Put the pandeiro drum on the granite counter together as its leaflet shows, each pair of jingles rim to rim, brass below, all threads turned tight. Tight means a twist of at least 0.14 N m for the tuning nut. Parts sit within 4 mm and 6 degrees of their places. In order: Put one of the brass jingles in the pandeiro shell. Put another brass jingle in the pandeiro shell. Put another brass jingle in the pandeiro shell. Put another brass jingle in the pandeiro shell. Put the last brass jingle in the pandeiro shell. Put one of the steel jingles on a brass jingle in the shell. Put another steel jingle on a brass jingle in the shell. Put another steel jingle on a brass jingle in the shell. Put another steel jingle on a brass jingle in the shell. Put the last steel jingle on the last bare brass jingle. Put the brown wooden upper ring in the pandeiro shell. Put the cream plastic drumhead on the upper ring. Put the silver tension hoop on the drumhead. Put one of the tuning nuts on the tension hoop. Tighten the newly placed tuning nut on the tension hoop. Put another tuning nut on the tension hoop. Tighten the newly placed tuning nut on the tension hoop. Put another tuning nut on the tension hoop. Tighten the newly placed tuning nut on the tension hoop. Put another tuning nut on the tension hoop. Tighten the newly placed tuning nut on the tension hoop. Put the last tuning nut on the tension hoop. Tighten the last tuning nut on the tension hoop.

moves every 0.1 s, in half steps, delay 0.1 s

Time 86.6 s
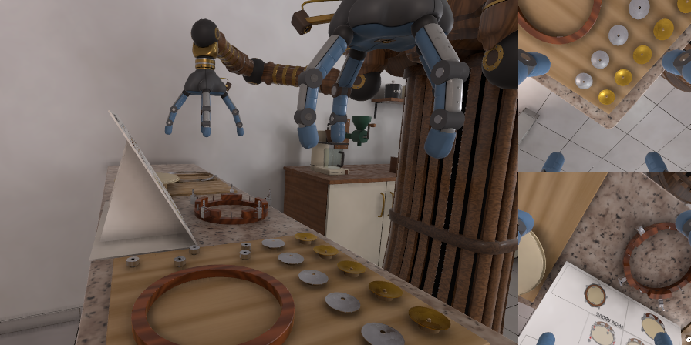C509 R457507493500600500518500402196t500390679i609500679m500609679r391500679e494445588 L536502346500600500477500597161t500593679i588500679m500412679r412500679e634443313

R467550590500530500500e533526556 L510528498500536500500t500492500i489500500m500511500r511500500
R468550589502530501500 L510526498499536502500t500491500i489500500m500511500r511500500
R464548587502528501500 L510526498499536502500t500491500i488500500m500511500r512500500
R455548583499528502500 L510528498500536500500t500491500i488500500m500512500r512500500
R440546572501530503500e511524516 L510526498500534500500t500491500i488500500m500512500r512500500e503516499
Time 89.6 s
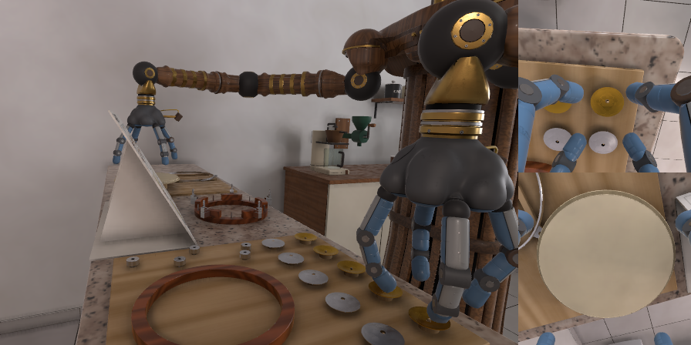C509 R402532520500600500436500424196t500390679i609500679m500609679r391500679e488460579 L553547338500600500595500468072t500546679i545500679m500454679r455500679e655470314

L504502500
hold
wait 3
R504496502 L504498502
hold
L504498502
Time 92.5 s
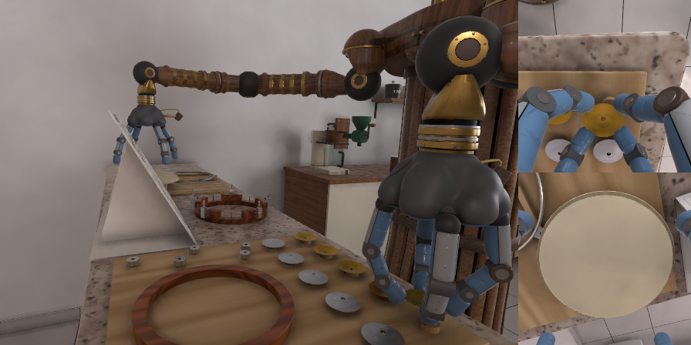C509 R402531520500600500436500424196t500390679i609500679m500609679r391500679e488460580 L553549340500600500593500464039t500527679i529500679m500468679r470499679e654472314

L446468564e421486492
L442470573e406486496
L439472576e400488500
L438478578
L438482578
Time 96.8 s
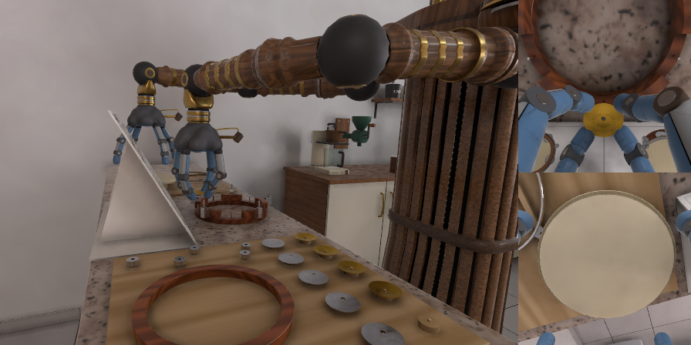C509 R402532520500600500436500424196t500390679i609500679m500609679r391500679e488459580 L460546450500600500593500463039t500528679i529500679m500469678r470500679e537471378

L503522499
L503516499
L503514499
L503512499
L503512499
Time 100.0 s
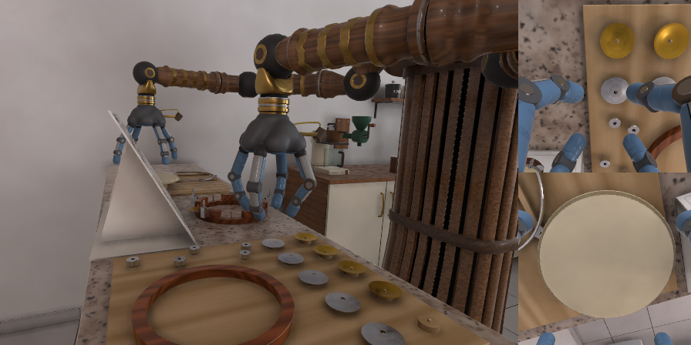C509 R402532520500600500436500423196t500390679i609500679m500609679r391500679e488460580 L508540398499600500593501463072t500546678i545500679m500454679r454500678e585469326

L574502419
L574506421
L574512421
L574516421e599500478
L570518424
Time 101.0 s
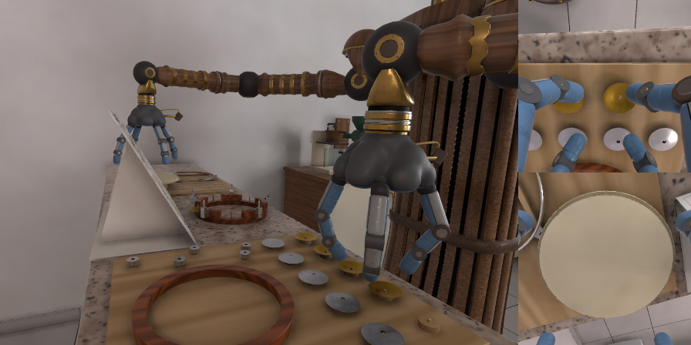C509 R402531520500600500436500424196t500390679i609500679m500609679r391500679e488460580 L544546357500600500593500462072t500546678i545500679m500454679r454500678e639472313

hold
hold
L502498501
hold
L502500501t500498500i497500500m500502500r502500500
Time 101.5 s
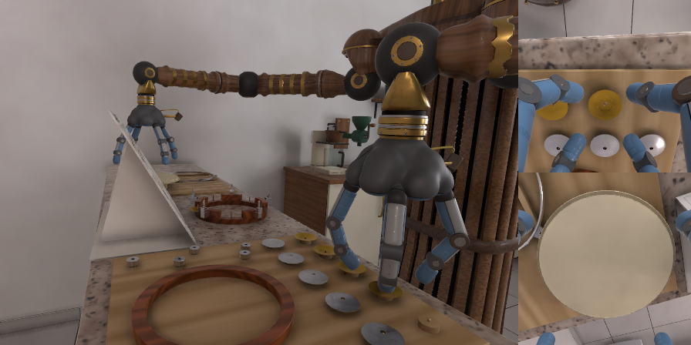C509 R402532520500600500436500423196t500390679i609500679m500609679r391500679e488460580 L547547354500600500593500463072t500546678i545500679m500454679r454500678e643471313

L503510499t500496500i495500500m500504500r504500500
L503522499m500504500
L503526499t500496500i495500500m500504500r504500500
L502526501t500496500i495500500m500504500r504500500
L502520501t500496500i495500500m500504500r504500500
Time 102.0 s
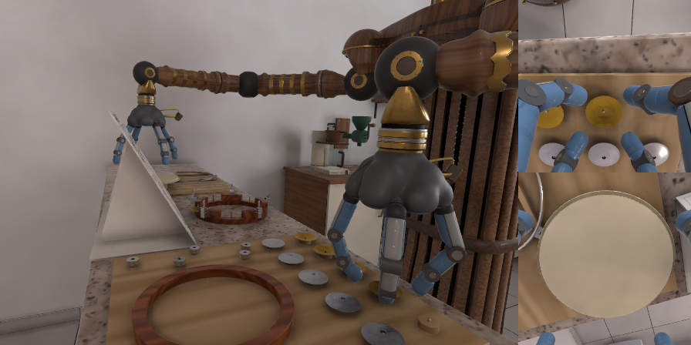C509 R402531520500600500436500423196t500390679i609500679m500609679r391500679e488460580 L547552354500600500593500463063t500541678i540500679m500459679r458500678e643474313

L502514501t500496500i495500500m500504500r504500500
L502508501t500496500i495500500m500504500r504500500
Lt500496500i495500500m500504500r504500500
L502500501t500496500i495500500m500505500r504500500
Lt500496500i494500499m500505500r504500500
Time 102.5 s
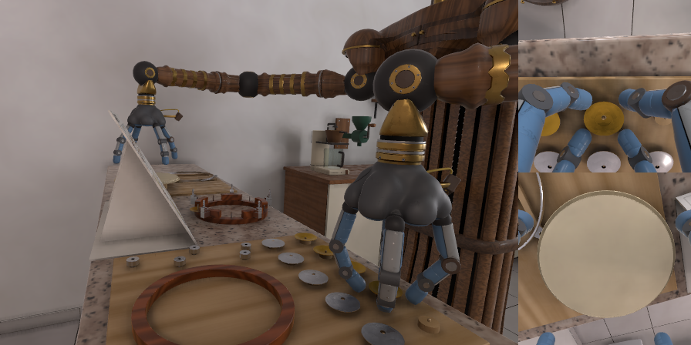C509 R402531520500600500436500424196t500390679i609500679m500609679r391500679e488460580 L547555354500600500593500463051t500535678i533500679m500464679r464500679e643476313

Lt500496500i494500499m500505500r504500500
L502496501t500496500i499500499m500505500r504500500
L503490499t500496500m500505500r504500500
L500482500t500501500i500499500m500500499r505500500
L493468510499502502500t500499500m500502499r500501500e484482497
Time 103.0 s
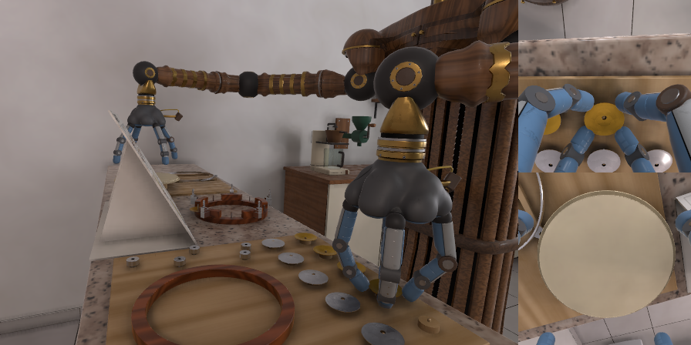C509 R402531520500600500436500424196t500390679i609500679m500609679r391500679e488460580 L547554354500600500593500463042t500530679i531501679m500469680r469500679e643476313

L485458524500504500500t500496498i495500498m500507497r504500498e467476496
L470460544500506500500t500493498i490500496m500511496r509500496e440478498
L454466561500508500500t500492496i487500494m500514494r512500494
L444468574500508500500
L442470579500508500500t500492496r511500495
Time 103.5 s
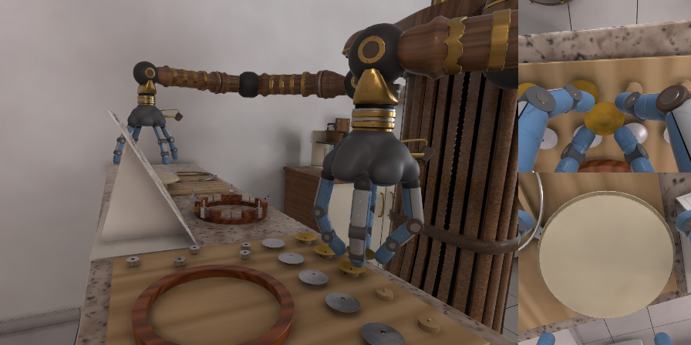C509 R402531520500600500436500424196t500390679i609500679m500609679r391500679e488460580 L538544365500600500591500458040t500530679i529501679m500470679r470500678e632470313

L439476580500508500500i489499495r510500496e389490519
L438480582500508500500e392488523
L438486582502508501500e392498532
L438492582502508501500e394504539
L438496582501508503500e398502543
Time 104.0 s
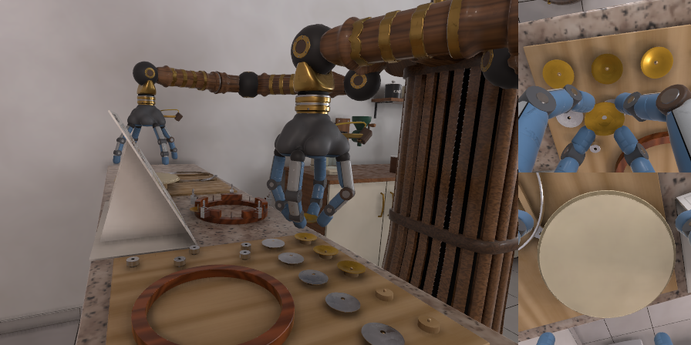C509 R402532520500600500436500424196t500390679i609500679m500609679r391500679e488460580 L521539388501600500587499451040t500529678i529501678m500470679r470500678e602468318

L438498582501508503500
L438500582502508501500
L438500582499508502500
L438500582499508502500e412502562
L441502581501508503500e417498566
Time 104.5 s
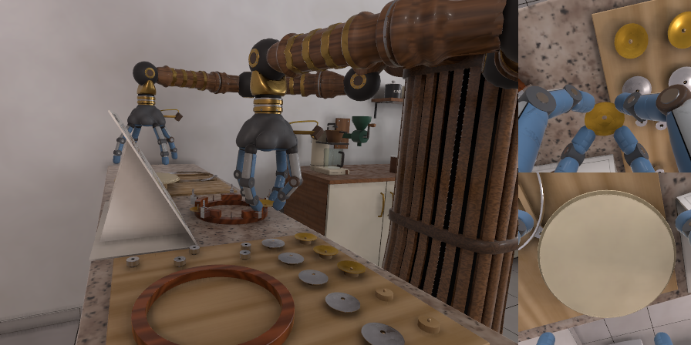C509 R402532520500600500436500424196t500390679i609500679m500609679r391500679e488460580 L502539411501600499583499444040t500529678i529501678m500470679r470500678e575469333

L442504579501508503500e426500564
L444504574501508503500
L451502562501508503500
L461502549501508503500
L474502535501506503500
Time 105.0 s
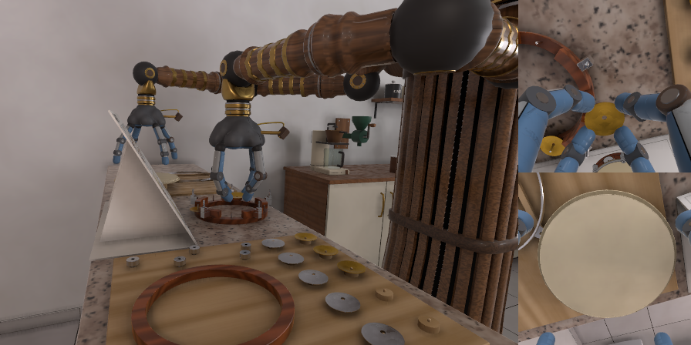C509 R401532520500600500436500424196t500390679i609500679m500609679r391500679e488459580 L486540432501600500579499438040t500529678i529501678m500470679r470500678e555469351

L486500522501504503500
L494500508
hold
hold
Li490498496r510501496
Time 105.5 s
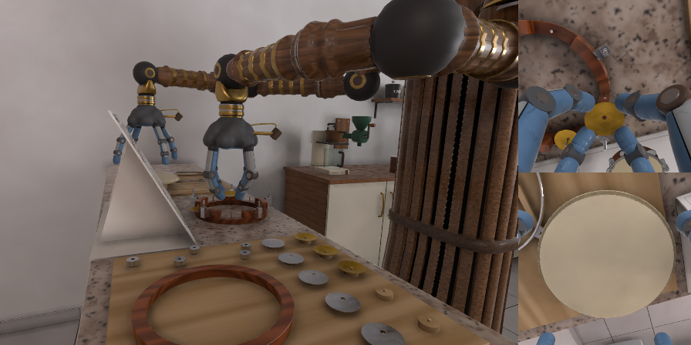C509 R402532520500600500436500423196t500390679i609500679m500609679r391500679e488459580 L483541436500600500577500436040t500529678i529501678m500470679r470500678e550470356

L504500500
L507510499e500500500
L510524498
L507530499
L504532500
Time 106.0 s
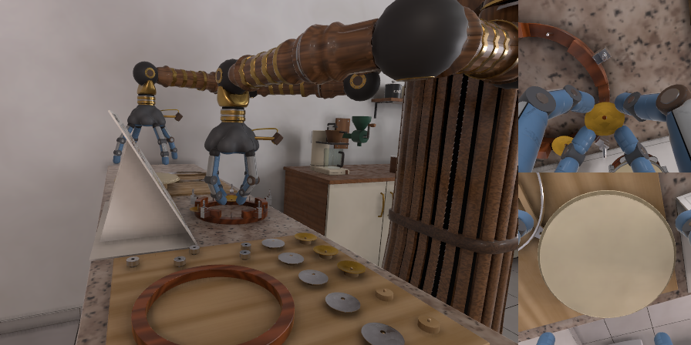C509 R402532520500600500436500424196t500390679i609500679m500609679r391500679e488460580 L484545436500600500577500436040t500529678i529500678m500470679r470500678e551470355

L503528499
L503522499
L503518499
L503514499
L503512499
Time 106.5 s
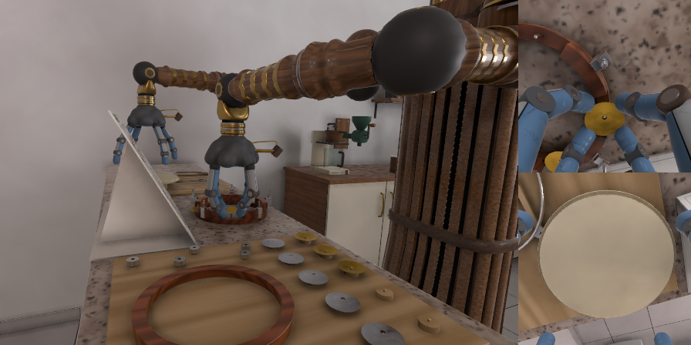C509 R402532520500600500436500424196t500390679i609500679m500609679r391500679e488459580 L484552436500600500577500436040t500529678i529500678m499470679r470500678e551475356

L503512499
L503514499
L503512499
L504506500
hold
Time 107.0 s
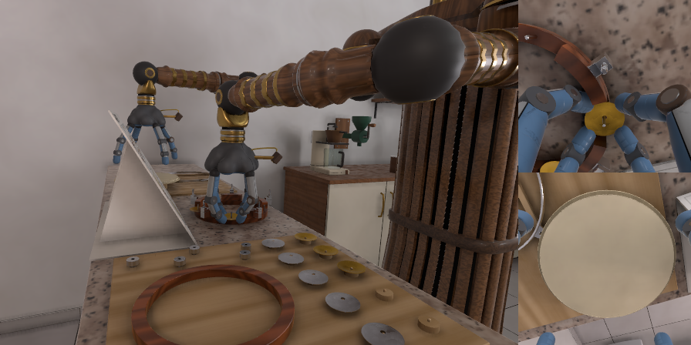C509 R402532520500600500436500424196t500390679i609500679m500609679r391500679e488459580 L484556436500600500577500436040t500529678i529500678m499470679r470500678e551477356

Li490499496m502513494r510500496
hold
L503500499t500494498i492499497m501510496r508500497
Lt500498499i497500499m500503499r503500499
L503502499t500501500i501500500m500499500r499500500
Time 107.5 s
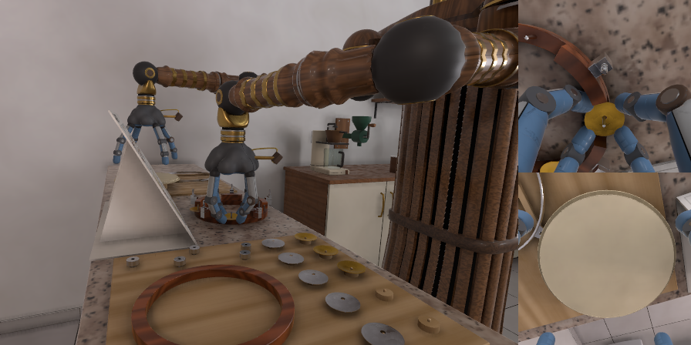C509 R402532520500600500436500424196t500390679i609500679m500609679r391500679e488459580 L484556436500600500577500436040t500530678i530500679m500470679r470500678e551478356

L503498499t500501500m500499500r499500500
L503492499t500502500i502500500m500498500r498500500e497492503
L503480499t500502500i502500500m500498500r498500500
L503468499t500506500i506500500m500494500r494500500
L503454497t500511500i511500500m500489500r489500500
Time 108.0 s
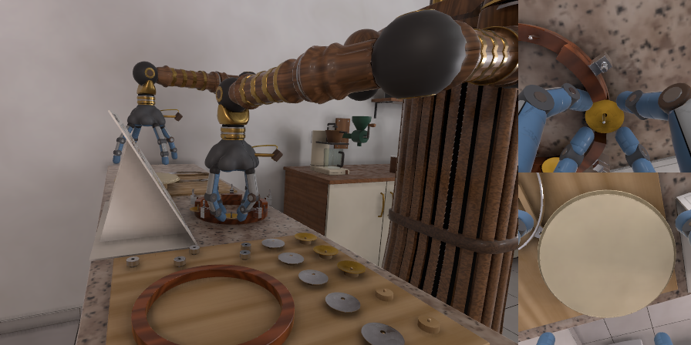C509 R402532520500600500436500423196t500390679i609500679m500609679r391500679e488459580 L484553436500600500577500436046t500532679i532500679m500467679r467500679e551476356

L510444491t500512500i513500500m500488500r488500500
L529450469e518474473
L552462442500498500500t500504500r495500500e542478448
L564476428e558492438
L568488423e564498438
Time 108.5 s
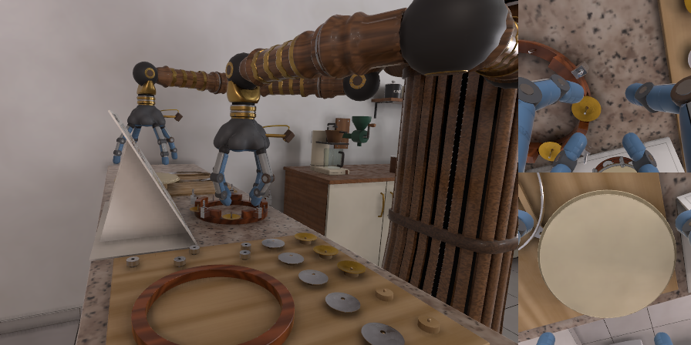C509 R401532520500600500436500423196t500390679i609500679m500609679r391500679e488459580 L491541427499600500577501437071t500545679i545500679m500455679r455500679e557469348

L567492422501498498500e571496437
L567494422
L568496423499498497500
L568498423e581500448
L567502422e584496452
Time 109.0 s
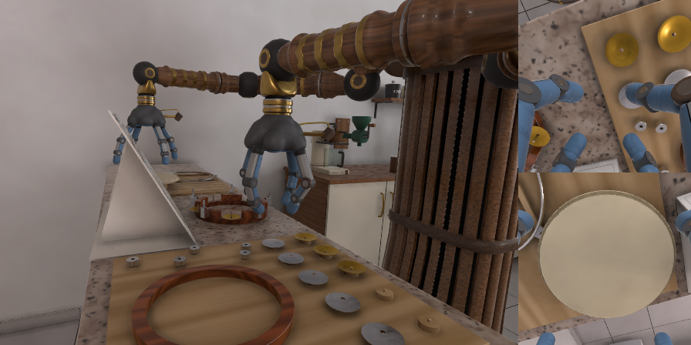C509 R402532520500600500436500424196t500390679i609500679m500609679r391500679e488460580 L510539406499600500578501438071t500545679i546500679m500455679r454500679e578469330

L567508422500498500500
L568512425
L568516425499498497500
L565520426e588502473
L560520432e583502479
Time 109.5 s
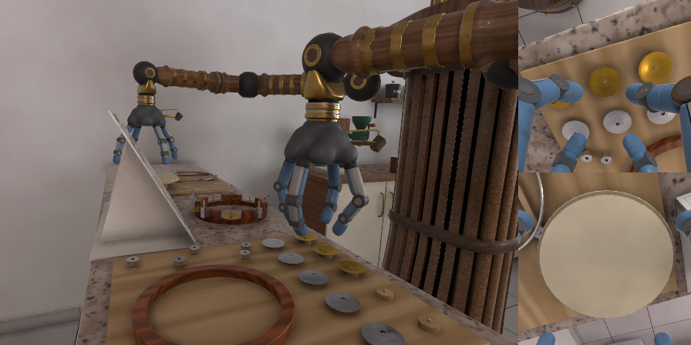C509 R402531520500600500436500423196t500390679i609500679m500609679r391500679e488460580 L528543385499600500579501439071t500545679i546500679m500455679r454500679e605470318

L552518442500498500500e571504487
L541516455
L530510467
L520506480498498499500
L510502491
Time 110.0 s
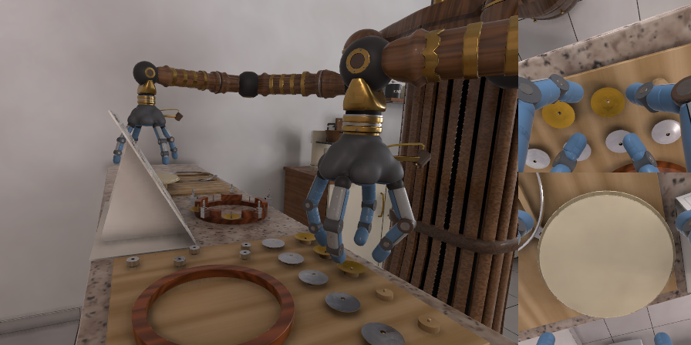C509 R402531520500600500436500424196t500390679i609500679m500609679r391500679e488460580 L539547371499600500580501440071t500545679i546500679m500455679r454500679e626471313

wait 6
L502500501
hold
hold
hold
L502510501t500495500i495500500m500505500r505500500
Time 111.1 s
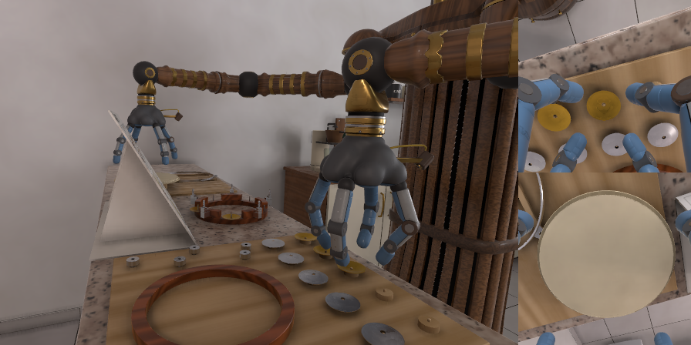C509 R402531520500600500436500423196t500390679i609500679m500609679r391500679e488460580 L540548371500600500580500440071t500545679i546500679m500455679r454500679e627471313

L501522503
L501526503i495500500m500505500
L502524501t500496500i495500500m500506500r505500500
L503518499t500496500i495500500m500506500r505500500
L503514499t500496500i495500500m500506500r505500500
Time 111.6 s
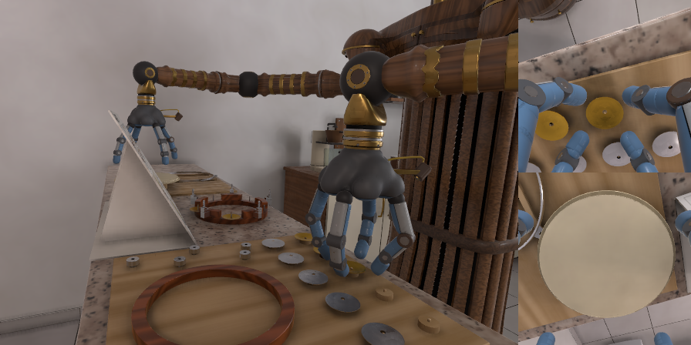C509 R402531520500600500436500424196t500390679i609500679m500609679r391500679e488460580 L540553371500600500580500440060t500540679i540500679m500460679r459500679e627475314

L502508501t500496500i495500500m500506500r505500500
L502504501t500496500i495500500m500506500r505500500
L502500501t500496500i495500500m500506500r505500500
Lt500496500i495500500m500506500r505500500
Lt500496500i494500500m500506500r505500500
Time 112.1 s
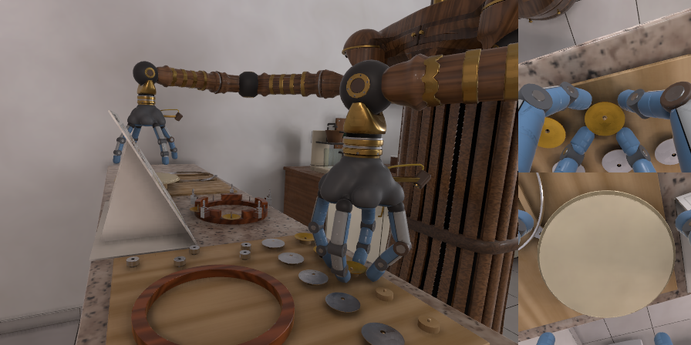C509 R402531520500600500436500424196t500390679i609500679m500609679r391500679e488460580 L540555371500600500580500440045t500533679i533500679m500469679r467500679e627476314

Lt500501500i494500500m500501499r505500500
L502490501t500498499i497500499m500504498r503500499
L501482503t500495497i493500496m500509495r507500496
L495468511500498500500t500491496i489500494m500513494r511500494
L486460522500494500500i488500494m500513494r512500494e464478502
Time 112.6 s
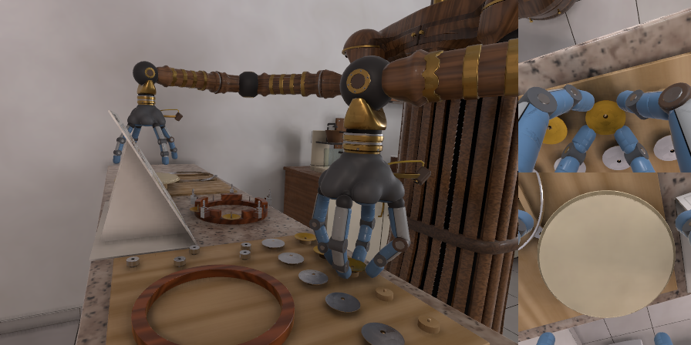C509 R402531520500600500436500424196t500390679i609500679m500609679r391500679e488460580 L540553371500600500580500440041t500532679i530500680m500471679r470500679e627475314

L470460544500490500500e435482509
L457464564500488500500e410490517
L448468580501488498500m500512495e396494523
L444472583500488500500e391492531
L442476584500488500500e393496536
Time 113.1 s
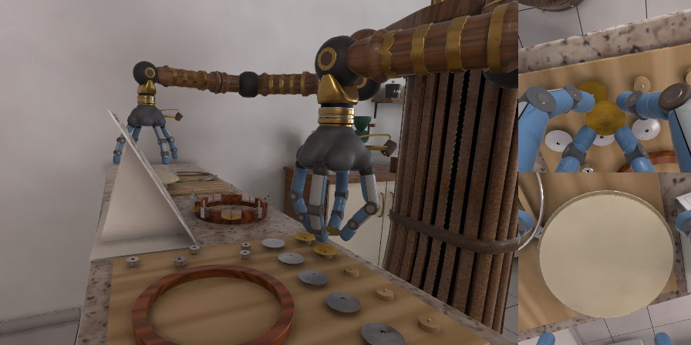C509 R402532520500600500436500424196t500390679i609500679m500609679r391500679e488460580 L530543385500600500586500448040t500532678i529500679m500472679r470500678e609471317

L443480586502490501500e397500542
L443486586502490501500e398498549
L443492586499488502500
L441496586499488502500
L441498586501488503500
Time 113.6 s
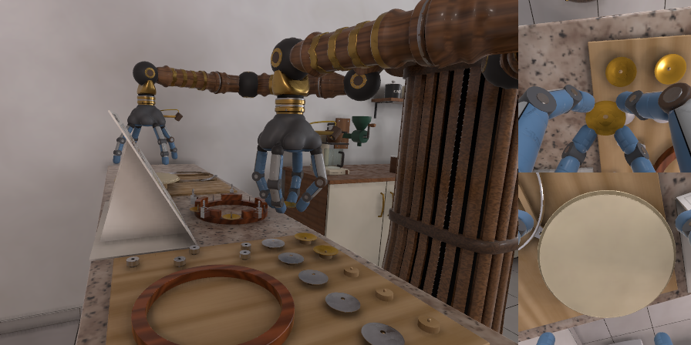C509 R402532520500600500436500424196t500390679i609500679m500609679r391500679e488460580 L513539409501600499591499458040t500532678i529500679m500472679r470500678e579469329

L443498586501488503500e416504568
L444500585502488501500e422498569
L444500585502488501500e427502573
L442498584501488503500e432506575
L441500586501488503500e434504582
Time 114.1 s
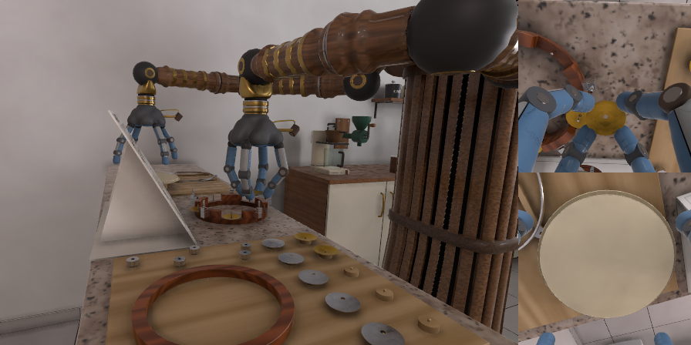C509 R402532520500600500436500424196t500390679i609500679m500609679r391500679e488459580 L496539433501600500595499470040t500532678i529500679m500472679r470500678e556470349

L443502586501488503500e440504583
L442502584500490504500e445504585
L442502584500490504500e447502592
L444502583501488503500e454504591
L447504577501488503500e462506588
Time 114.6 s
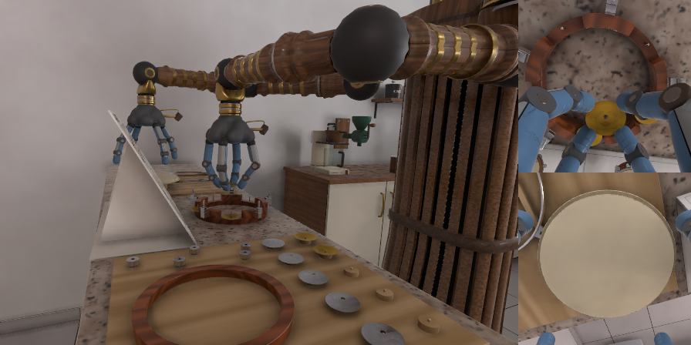C509 R402532520500600500436500424196t500390679i609500679m500609679r391500679e488459580 L479540458501600499598499480040t500532678i529500679m500472679r470500678e539469373

L454504565501488503500i488501494m499511495r511498495e471504577
L464504552501488503500e478504565
L476502535501490503500e486504546
L487500520501494503500e492500529
L494500508501496503500
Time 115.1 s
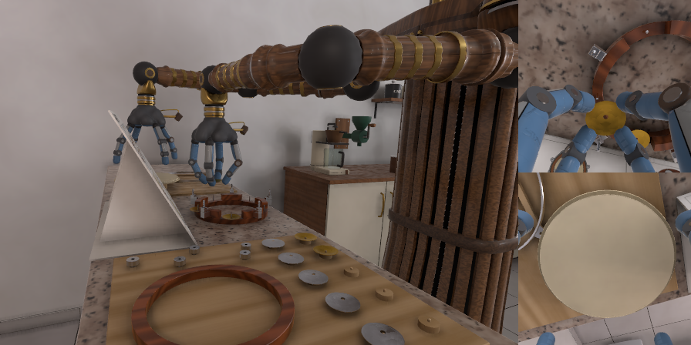C509 R401532520500600500436500424196t500390679i609500679m500609679r391500679e488459580 L467541475501600500600499492040t500532678i529501678m500472679r470500678e531470393

hold
hold
hold
hold
hold
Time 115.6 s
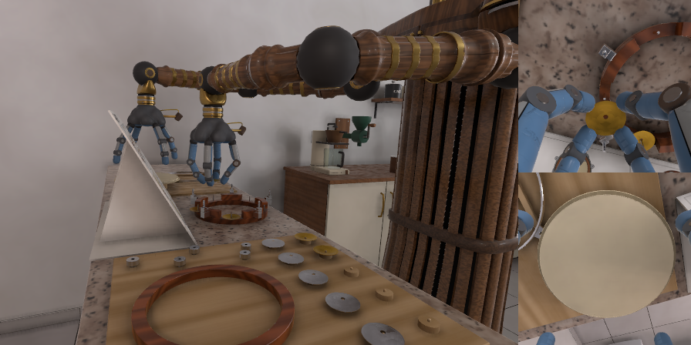C509 R402532520500600500436500424196t500390679i609500679m500609679r391500679e488459580 L466541477500600500600500494040t500532678i529501678m500472679r470500678e531469395

L503498497
hold
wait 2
L502510501
L502524505
L503532503
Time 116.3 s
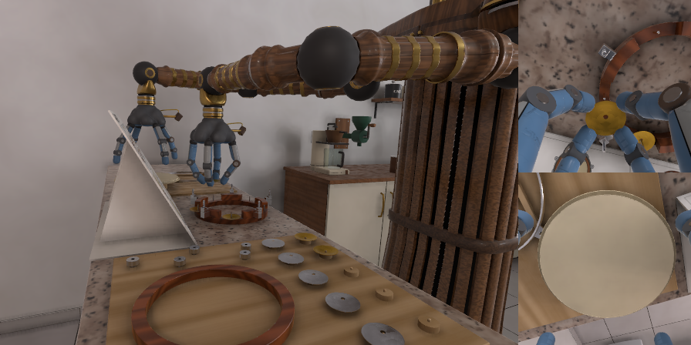C509 R402532520500600500436500424196t500390679i609500679m500609679r391500679e488459580 L466542477500600500600500493040t500532678i529501678m500472679r470500678e531470395

L502532501
L503526499
L504522500
L504518500
L503514499t500492497i488502495m499511496r512499495
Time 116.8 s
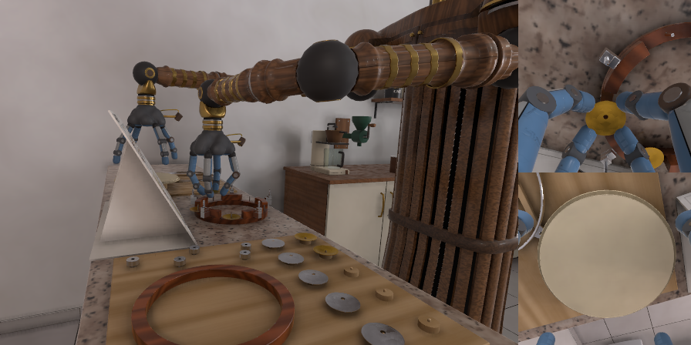C509 R402532520500600500436500424196t500390679i609500679m500609679r391500679e488459580 L466550477500600500600500494040t500532678i529501678m500472679r470500678e531475396

L503512499
L503512499
L503512499e499504506
L503512499e499504508
L503506499e499504508
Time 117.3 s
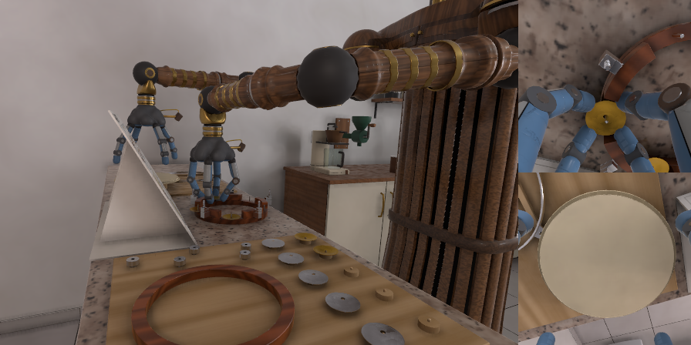C509 R402532520500600500436500424196t500390679i609500679m500609679r391500679e488459580 L466555477500600500600500493040t500531678i529501679m500472679r470500679e531477396

hold
hold
L503500499t500496499i494501498m499506498r506500498
Lt500501500i499500500m500501500r501500500
L503496499i501500500m500499500r499500500
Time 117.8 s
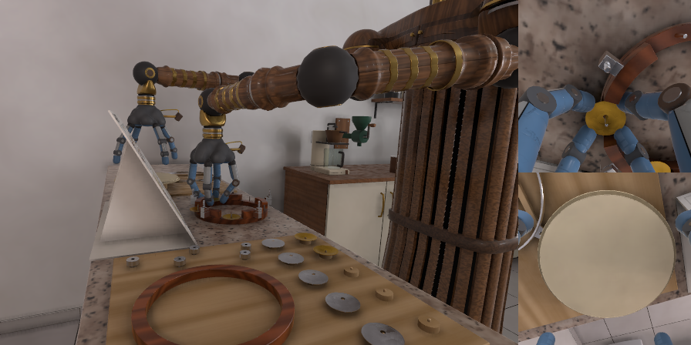C509 R402532520500600500436500424196t500390679i609500679m500609679r391500679e488459580 L465556477500600500600500493040t500531678i529501679m500472679r470500679e531477396

L503492499t500502500i502500500m500498500r498500500
L504480500t500502499i502500499m500498499r498500499
L504468500t500503499i503500499m500497499r497500499
L504452495499502502500t500508500i509500500m500489500r491500500
L509442489500506500500t500512501i514500500m500484500r487500500
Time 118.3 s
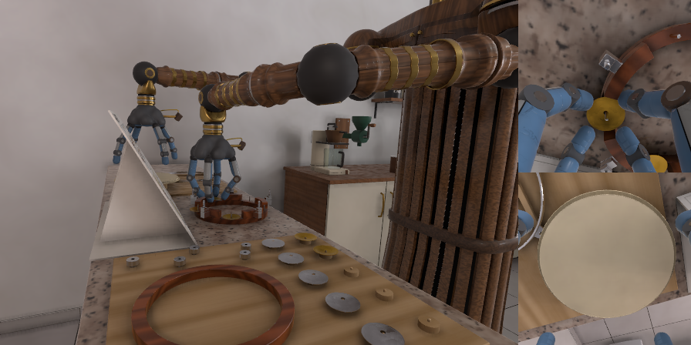C509 R402532520500600500436500424196t500390679i609500679m500609679r391500679e488459580 L466552477500600500600500494046t500535678i532501679m500469679r468500678e531476396

L529448464500506500500t500509501m500487500e509472460
L549464436500506500500i507499500r493500500e523484427
L559476419500508500500e534498412
L563488414501508498500e537500414
L565494415499506497500e544504414
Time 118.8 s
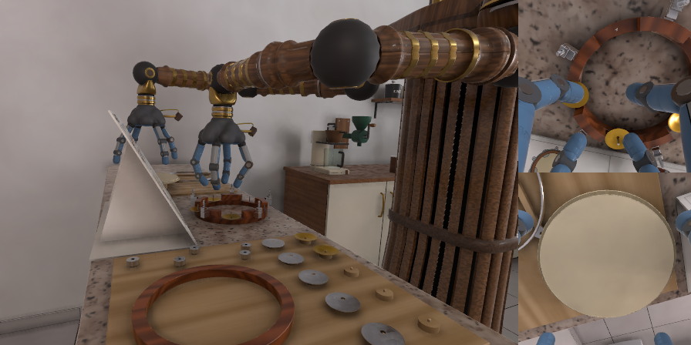C509 R402531520500600500436500423196t500390679i609500679m500609679r391500679e488459580 L475540465499600500599501487072t500546679i545500679m500455679r455500678e536470380

L565494417499506497500e546504420
L565496417499508497500e549500423
L565498417499508497500e556502422
L565498415501506498500e561506424
L565500415501506498500e563504429
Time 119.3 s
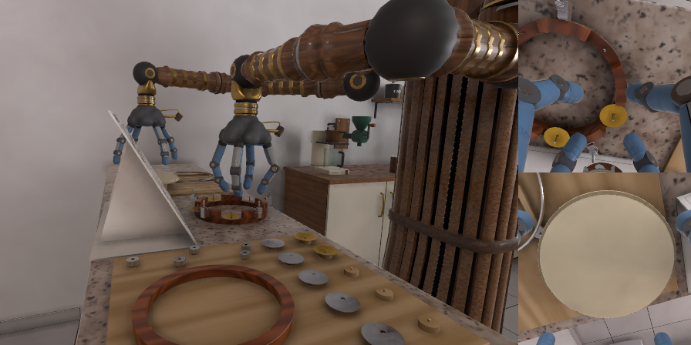C509 R402532520500600500436500424196t500390679i609500679m500609679r391500679e488460580 L492539442499600500598501480072t500546679i545500679m500454679r454500678e551470355

L565500415499508497500e570506430
L565502415499508497500e572502435
L565506415499506497500
L565508415499506497500
L563510416499506497500e586504443
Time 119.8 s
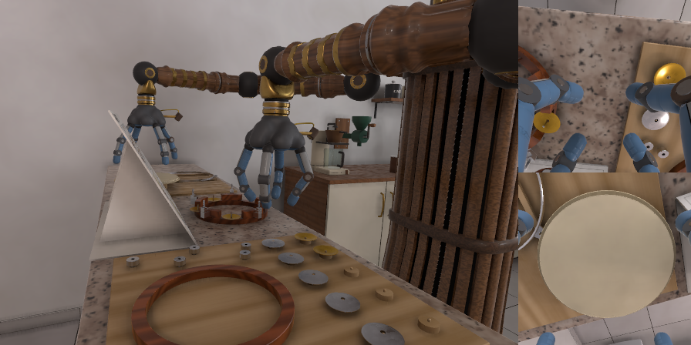C509 R402532520500600500436500423196t500390679i609500679m500609679r391500679e488460580 L509540419499600500597501474072t500546679i545500679m500454679r454500678e572471334

L562514418501506498500e590504448
L561518420501508498500e588510458
L559522425499508497500e587508461
L549520436498506499500
L539516450498506499500
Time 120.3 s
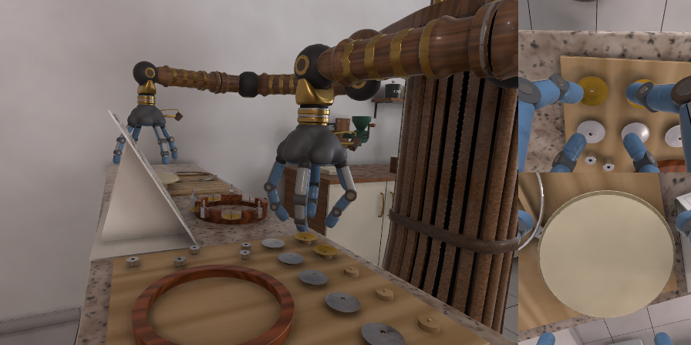C509 R402531520500600500436500423196t500390679i609500679m500609679r391500679e488460580 L526545396499600500594501467072t500546679i545500679m500454679r454500678e598473320

L529510464498506499500
L520506478
L511502490
hold
hold
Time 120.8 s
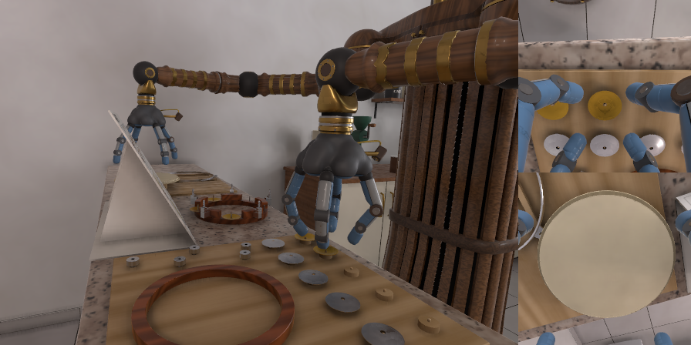C509 R402531520500600500436500424196t500390679i609500679m500609679r391500679e488460580 L533547387499600500593500463072t500546679i545500679m500454679r454500678e610474317

hold
L501510498500502500500t500495500i496500500m500505500r504500500
L501522498
L503526499t500495500i496500500m500505500r504500500
L502524501t500495500i495500500m500505500r504500500
